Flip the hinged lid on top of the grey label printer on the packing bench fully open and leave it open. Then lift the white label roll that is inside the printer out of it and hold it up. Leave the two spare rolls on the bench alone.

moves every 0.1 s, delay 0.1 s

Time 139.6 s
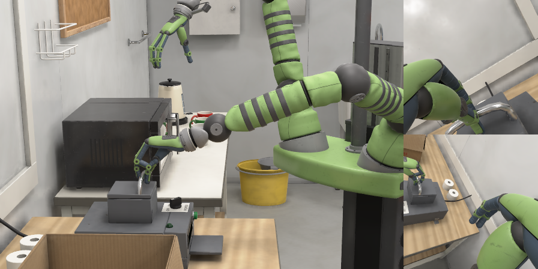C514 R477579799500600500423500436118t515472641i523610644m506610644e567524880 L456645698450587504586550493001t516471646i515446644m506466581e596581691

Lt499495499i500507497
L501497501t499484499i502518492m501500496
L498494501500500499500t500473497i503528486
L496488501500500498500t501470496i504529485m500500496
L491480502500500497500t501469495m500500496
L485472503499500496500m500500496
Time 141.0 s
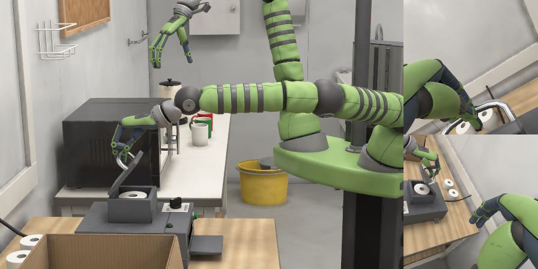C514 R476579799500600500423500436118t515472641i523610644m506610644e567524880 L441632699462592504592538492000t516463646i516448644m507464576e580593702

Lt503475495m500500496
hold
hold
hold
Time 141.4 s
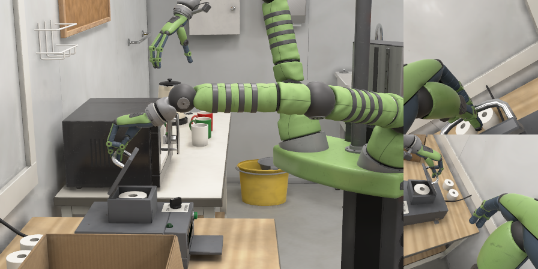C514 R477579799500600500423500436118t515472641i523610644m506610644e567524880 L439631699463593503593537493000t516463646i516448644m506464576e577595706

L501497500t501487499i501515494m500500498
Lt500500501i500501500m500501500
L500497500t500501500i500499500m500501500
L500497500t500501500i501499500m500500499
Lt499501500i500499499m500499499
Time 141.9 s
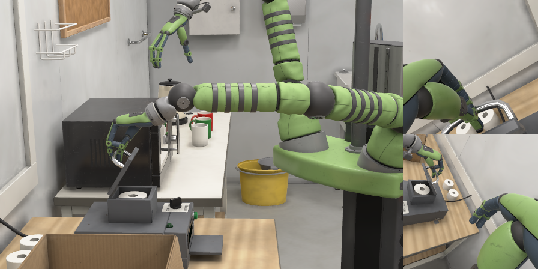C514 R477579799500600500423500436118t515472641i523610644m506610644e567524880 L438631699463593503592537493000t517466647i515446645m506465576e576595706

L500497501t499501500i500498499
L503490500t499511500i500492499m500500501
L508481500t498519499i500485499m500501502
L517470499500500501500t498526499i500483500e516481485
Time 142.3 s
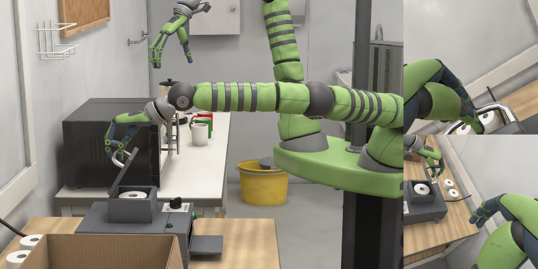C514 R477579799500600500423500436118t515472641i523610644m506610644e567524880 L438630699463593503592537493005t516473647i516440644m506465577e576595707

L527465498t499517499m501500502
L539470496500500503500t499511499i500496500m501500502
L550479495500500504500t499505499
L559492494501500506500t498502499
